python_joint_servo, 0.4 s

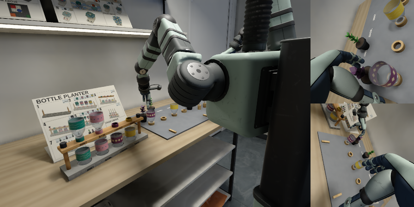R joints 170 -9 -46 121 -69 -34 -42, 389 -237 1132, 1 0 -100, 64 76 1, 81, tips 13 -10 103, 18 89 104, 3 90 105, -11 90 102. L joints 134 -11 -13 97 -28 0 -9, 586 146 940, 0 1 -100, -92 40 1, 75, tips 12 4 105, 20 -83 105, 5 -83 105, -8 -34 55. Torso joints 711. Base. Camera -284 471 1218, 88 -38 -28, -41 -91 -5
right.servo_j([2.963, -0.152, -0.797, 2.116, -1.199, -0.592, -0.731])
right.gripper.move(0.081)
right.move_thumb(0.013, -0.010, 0.103)
right.move_index(0.018, 0.089, 0.104)
right.move_middle(0.003, 0.090, 0.105)
right.move_ring(-0.011, 0.090, 0.102)
left.servo_j([2.335, -0.193, -0.233, 1.689, -0.494, -0.003, -0.165])
left.gripper.move(0.075)
left.move_thumb(0.012, 0.004, 0.105)
left.move_index(0.020, -0.083, 0.105)
left.move_middle(0.005, -0.083, 0.105)
left.move_ring(-0.008, -0.034, 0.055)
torso.move(0.711)
base.move(0.000, 0.000, 0.000)

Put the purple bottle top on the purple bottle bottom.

right.servo_j([2.964, -0.152, -0.798, 2.117, -1.200, -0.593, -0.731])
left.servo_j([2.295, -0.203, -0.194, 1.627, -0.459, -0.019, -0.148])
